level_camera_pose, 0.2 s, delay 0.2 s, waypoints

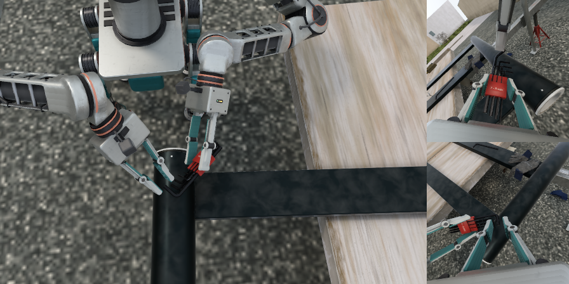R -126 861 268, 47 80 -38, -63 0 -77, 28. L -44 906 335, -16 49 -86, -59 65 48, 48. Camera 1071, -1 92 39, 100 1 0
R469715317547580462437500423028 L489726334484549414441565548048

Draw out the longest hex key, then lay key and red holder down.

R472722314546579461436499423028 L489726334484549414440564547038
